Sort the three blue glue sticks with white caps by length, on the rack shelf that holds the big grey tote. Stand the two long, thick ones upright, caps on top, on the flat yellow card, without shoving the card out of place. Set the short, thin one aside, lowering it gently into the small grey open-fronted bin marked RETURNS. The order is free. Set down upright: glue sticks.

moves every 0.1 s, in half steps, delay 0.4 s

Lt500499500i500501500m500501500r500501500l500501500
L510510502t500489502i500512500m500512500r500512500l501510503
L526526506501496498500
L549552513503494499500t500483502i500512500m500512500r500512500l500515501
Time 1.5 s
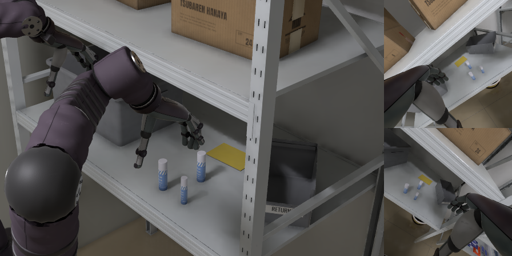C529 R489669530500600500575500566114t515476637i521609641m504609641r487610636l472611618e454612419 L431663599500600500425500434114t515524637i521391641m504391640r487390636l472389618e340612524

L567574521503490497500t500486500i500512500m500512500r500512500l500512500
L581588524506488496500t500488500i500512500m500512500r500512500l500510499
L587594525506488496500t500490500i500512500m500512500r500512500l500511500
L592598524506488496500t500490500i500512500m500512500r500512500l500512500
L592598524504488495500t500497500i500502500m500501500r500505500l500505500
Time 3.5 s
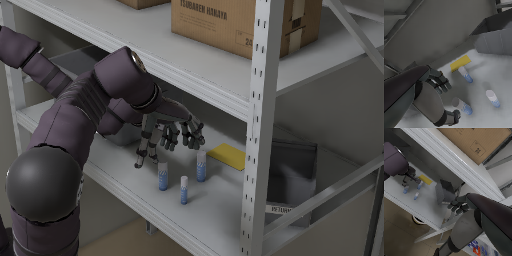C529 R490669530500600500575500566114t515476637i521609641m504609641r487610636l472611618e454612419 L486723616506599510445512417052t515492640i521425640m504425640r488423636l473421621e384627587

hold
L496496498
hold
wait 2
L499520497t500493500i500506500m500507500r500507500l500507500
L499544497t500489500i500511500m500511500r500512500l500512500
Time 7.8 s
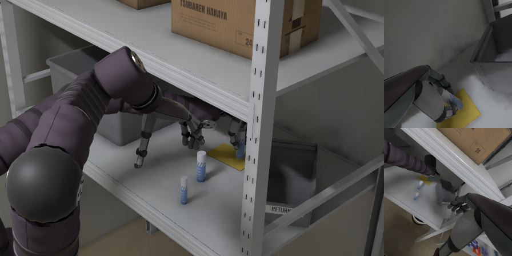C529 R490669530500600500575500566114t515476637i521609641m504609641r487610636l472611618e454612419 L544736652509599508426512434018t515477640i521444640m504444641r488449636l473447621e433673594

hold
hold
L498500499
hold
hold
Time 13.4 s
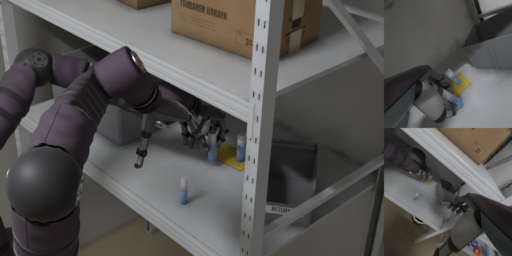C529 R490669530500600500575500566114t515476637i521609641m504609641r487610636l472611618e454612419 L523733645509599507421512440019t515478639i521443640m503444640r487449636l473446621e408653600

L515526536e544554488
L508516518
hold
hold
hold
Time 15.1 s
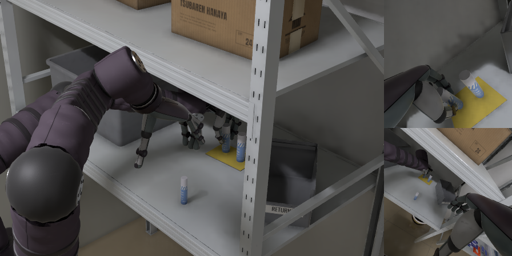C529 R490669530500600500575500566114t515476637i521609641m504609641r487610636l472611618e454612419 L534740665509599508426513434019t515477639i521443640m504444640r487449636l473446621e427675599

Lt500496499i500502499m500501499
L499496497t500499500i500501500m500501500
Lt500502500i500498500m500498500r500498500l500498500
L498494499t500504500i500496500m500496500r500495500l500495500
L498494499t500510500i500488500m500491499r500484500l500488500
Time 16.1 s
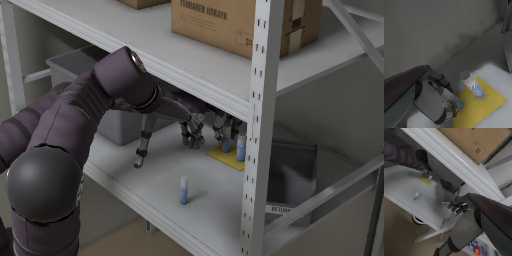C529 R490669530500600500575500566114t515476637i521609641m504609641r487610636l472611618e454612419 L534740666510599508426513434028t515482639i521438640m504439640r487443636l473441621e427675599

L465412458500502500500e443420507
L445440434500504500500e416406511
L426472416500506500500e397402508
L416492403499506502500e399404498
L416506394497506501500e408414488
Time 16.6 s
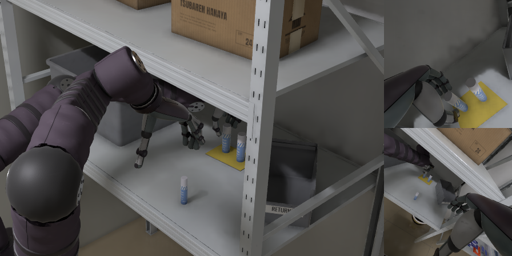C529 R490669530500600500575500566114t515476637i521609641m504609641r487610636l472611618e454612419 L533729665510599508426513434046t515489639i521428641m504428640r488427636l473425621e425668598

L422510388497506501500e419424482
L432510381497508501500e431436478
L440508376497508501500
L449508371497508501500
L455510372497506501500
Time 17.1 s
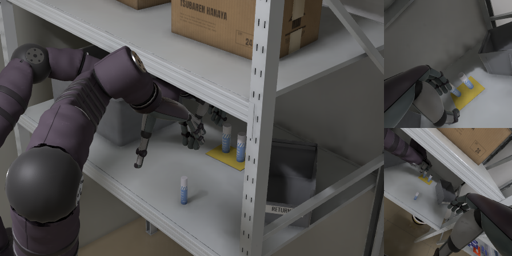C529 R490669530500600500575500566114t515476637i521609641m504609641r487610636l472611618e454612419 L519721648510599509423513437046t515489639i521428641m504428640r488427636l473424621e405648599

L464508371499506502500
L470508373500506500500
L475506386500506500500
L480506406498506499500
L487502436
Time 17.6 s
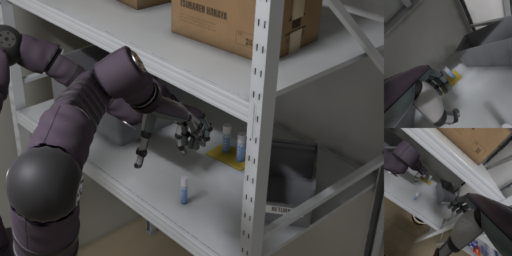C529 R490669530500600500575500566114t515476637i521609641m504609641r487610636l472611618e454612419 L506723622510599508420513441046t515489639i521428641m504428640r488427636l473424621e392636594

hold
hold
hold
hold
L499520497t500492500i500509500m500509500r500510500l500509500
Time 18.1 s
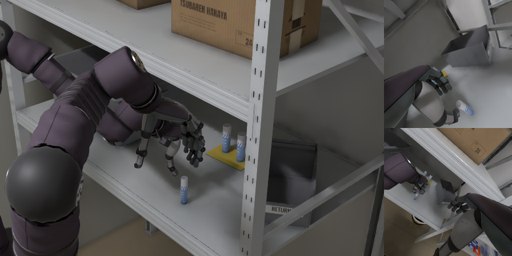C529 R490669530500600500575500566114t515476637i521609641m504609641r487610636l472611618e454612419 L501725600511599508418513444046t515489639i521428641m504428640r488427636l473424621e389631590

L499542497499500502500t500490500i500512500m500512500r500512500l500512500
L498564499i500512500m500512500r500512500l500512500
L498570499t500491500i500512500m500512500r500512500l500512500
L496564498t500491500i500505500m500505500r500505500l500506500
L496550498t500491501i500505500m500505500r500506500l500506500
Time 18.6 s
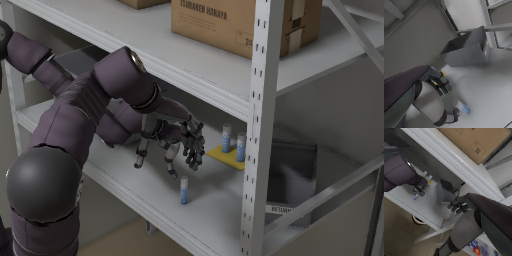C529 R490669530500600500575500566114t515476637i521609641m504609641r487610636l472611618e454612419 L501727598511599507418513444038t515485639i521432641m504432640r487432636l473429621e390631590

L498530499t501500500i500502499
Lt500499499i500505498m500503499r500506500l500506500
Lt500496498i499506498m500504498
Lt500494498i500503499m500502499
Lt500495499i500502500m500502500r500503500l500503499
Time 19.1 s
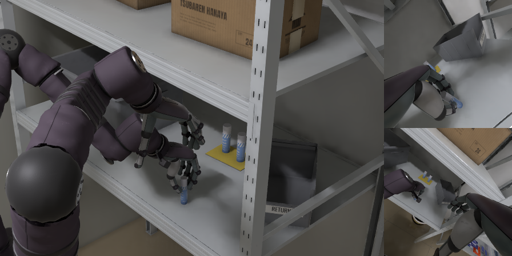C529 R490669530500600500575500566114t515476637i521609641m504609641r487610636l472611618e454612419 L501740598510599507418512444013t515473640i521445641m504444641r487445636l473443621e393640597

hold
L501486498501500498500m500503499
L503462497504500495500
L517434496508500490500t500495499i499504499m500504498r500501500l500501500
L536410495511500483500
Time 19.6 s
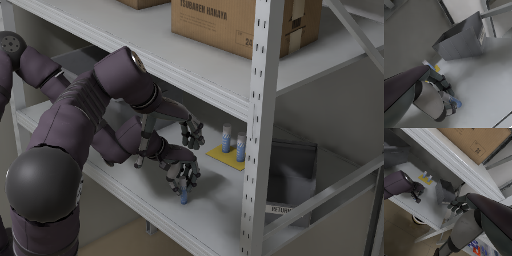C529 R490669530500600500575500566114t515476637i521609641m504609641r487610636l472611618e454612419 L501741599510599507418512444012t516473639i521447640m504446641r487451636l473449621e394642598

L563404493515500478500
L587408494518500473500
L600418493520500472500
L607424492521500470500
L611428491521500470500t499493499
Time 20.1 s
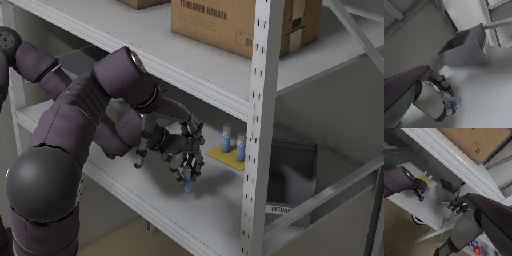C529 R490669530500600500575500566114t515476637i521609641m504609641r487610636l472611618e454612419 L505730598517598511419520445011t515474639i521448641m504447640r487453636l473451620e392638596

L617436494518500473500t499492498i500504499
L623450494515500478500t500491498
L628464494511500483500m501504499
L632478495507500488500
L633488496
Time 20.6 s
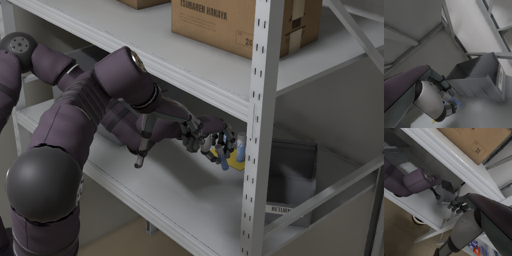C529 R490669530500600500575500566114t515476637i521609641m504609641r487610636l472611618e454612419 L526714598534591524425542449011t515474639i521448641m504447640r487453636l473451620e402641596

L623496496
L605498497
L572498497
L539498499
hold
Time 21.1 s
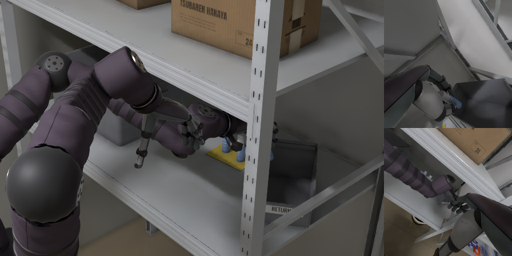C529 R490669530500600500575500566114t515476637i521609641m504609641r487610636l472611618e454612419 L557706598544584530430553452011t515473639i521448641m504446641r487453636l473451620e422652592

Lt500493499
Lt500495499i500503499m500504498
hold
L498504499
L499526502498502506500
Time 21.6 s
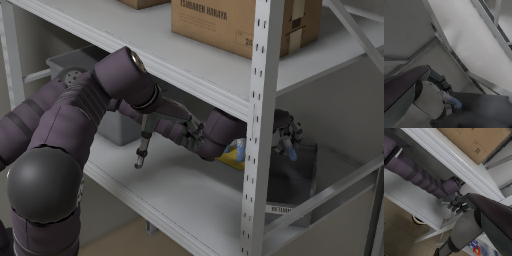C529 R490669530500600500575500566114t515476637i521609641m504609641r487610636l472611618e454613419 L570706597545584530430554452011t515473639i521448641m504446641r487453636l473451620e435659586

L501554503492500514500
L502586505484500524500
L505608504479500530500
L507612505478500534500
L507600505478500534500t501493498
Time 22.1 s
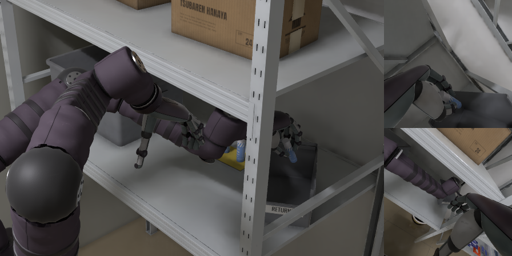C529 R490669530500600500575500566114t515476637i521609641m504609641r487610636l472611618e454612419 L570709597543585529429552452011t515474639i522449641m504447641r487453636l473451620e435659586

L505578504479500530500t501492498m500504498
L503562503483500526500t501491498i499504498m500505498
L502544501486500518500
L500530500490500513500
L499514502494500509500t500495499i500502499m500504498
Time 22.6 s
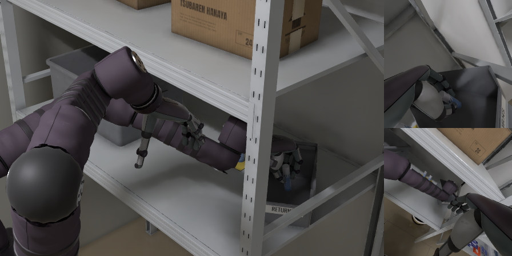C529 R490669530500600500575500566114t515476637i521609641m504609641r487610636l472611618e454612419 L570731598522596516420527446011t515474639i522448641m504447641r487453636l473451620e443667582

L498504499
hold
hold
hold
hold
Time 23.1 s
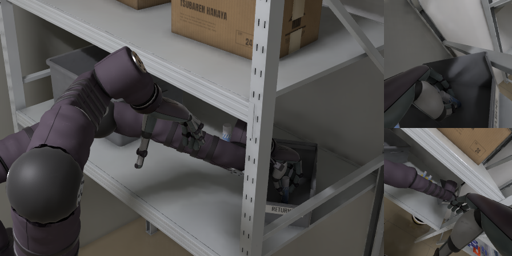C529 R490669530500600500575500566114t515476637i521609641m504609641r487610636l472611618e454613419 L570740598510599507418512445011t515474639i521448641m504447641r487453636l473451620e449674577

hold
L497500501
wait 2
Lt500497499i500501499m500502499
Lt499500500i500500501m500501500
L498496499t500502500i500498500m500498500r500498500l500498500
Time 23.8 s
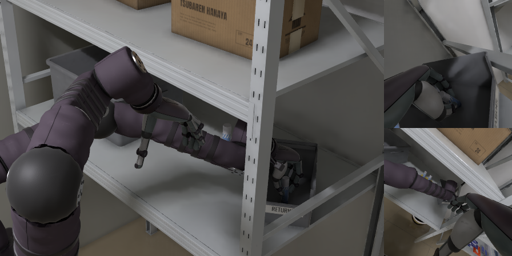C529 R490669530500600500575500566114t515476637i521609641m504609641r487610636l472611618e454612419 L570740598510599507418512445011t515474639i521448641m504447641r487453636l473451620e449674576

Lt500504500i500496500m500496500r500495500l500495500
L496494498t500510500i500487499m500491499r501490499l500483500
L496490498t500512500i500485500m500485500r501484500
L496476500t500507500m500488500r500488499
L496454500501500498500t500502500m500494500r499489500l500491500
L496422498504500495500t500499500r499493500e488468504
L495398496506500490500
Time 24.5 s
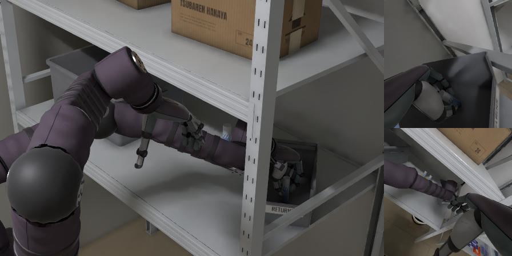C529 R490669530500600500575500566114t515476637i521609641m504609641r487610636l472611618e454613419 L570740598510599507418512444021t515478639i522443640m504443641r488448636l473445620e449674576

L490390494512500481500
L480396490518500473500
L456418471519500473500e431424537
L428444454515500478500
L401472451
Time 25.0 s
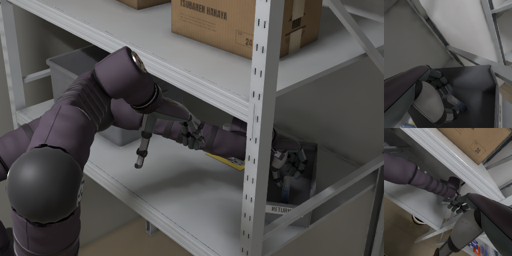C529 R490669530500600500575500566114t515476637i521609641m504609641r487610636l472611618e454612419 L570731598512599508418514445039t515485639i522431641m504431640r487432636l472429620e447669577

L387494460502500496500
L377510484497498503500
L375520505493498508500
L374524524492498510500
L376526534491496511500
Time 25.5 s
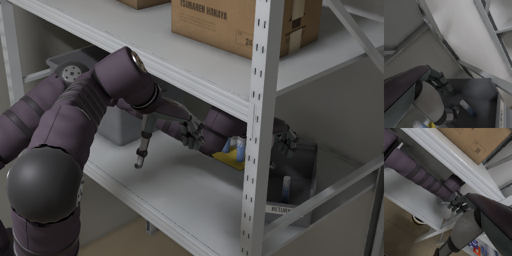C529 R490669530500600500575500566114t515476637i521609641m504609641r487610636l472611618e454612419 L561712592529594520422535448038t515485639i522431641m504432640r487431636l472428620e432652584

L378528539493496512500
L384528541493496512500
L394526539493496512500
L409520532494498510500
L440512521
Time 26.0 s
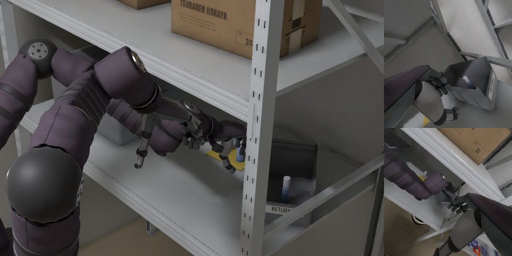C529 R490669530500600500575500566114t515476637i521609641m504609641r487610636l472611618e454612419 L535716593525595518422531445038t515485639i522431641m504432640r487431636l472428620e412642591

hold
hold
hold
hold
hold
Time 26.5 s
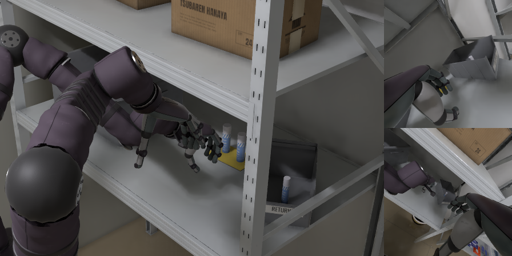C529 R490669530500600500575500566114t515476637i521609641m504609641r487610636l472611618e454612419 L513721601518597514422523442038t515485639i522431641m504432640r487431636l472428620e397635592

hold
hold
L499498497
hold
hold
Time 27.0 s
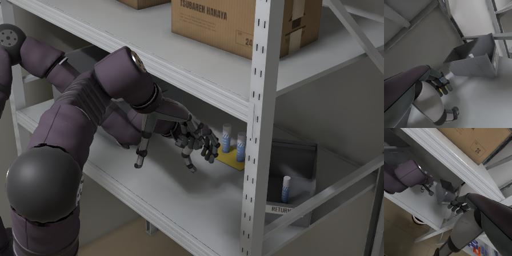C529 R490669530500600500575500566114t515476637i521609641m504609641r487610636l472611618e454612419 L512721601518597513421522442038t515485639i522431641m504432640r487431636l472428620e396635592

hold
hold
hold
hold
hold
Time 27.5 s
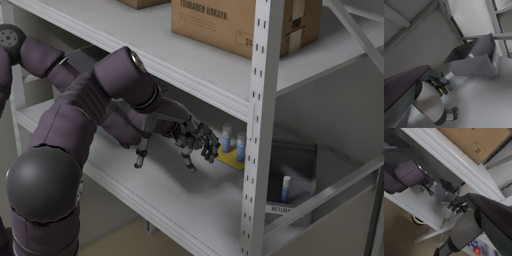C529 R490669530500600500575500566114t515476637i521609641m504609641r487610636l472611618e454612419 L512721601518597514421522442038t515485639i522431641m504432640r487431636l472428620e396635592

done
